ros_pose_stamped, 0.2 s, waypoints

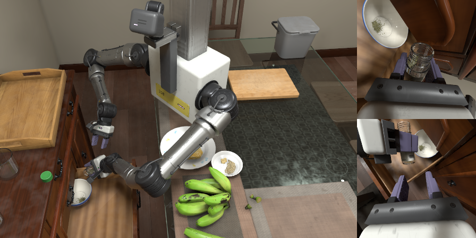R 356 -238 254, 59 26 -77, 44 -90 3, 42. L 452 -178 201, 41 -71 -57, -11 -66 74, 42. Base. Camera 748 713 1391, -50 -50 -71, -72 69 1
right_pose: {position: {x: 0.3561, y: -0.2379, z: 0.2543}, orientation: {x: -0.914, y: -0.219, z: -0.336, w: 0.063}}
right_gripper: {position: 0.0416}
left_pose: {position: {x: 0.4518, y: -0.1783, z: 0.2005}, orientation: {x: 0.885, y: 0.036, z: 0.217, w: 0.410}}
left_gripper: {position: 0.0424}
base: {forward: 0.0000, left: 0.0000, turn_left: 0.000}

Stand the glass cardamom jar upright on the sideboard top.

right_pose: {position: {x: 0.3566, y: -0.2377, z: 0.2544}, orientation: {x: -0.914, y: -0.219, z: -0.336, w: 0.063}}
right_gripper: {position: 0.0421}
left_pose: {position: {x: 0.4591, y: -0.1680, z: 0.2402}, orientation: {x: 0.878, y: 0.002, z: 0.269, w: 0.395}}
left_gripper: {position: 0.0326}
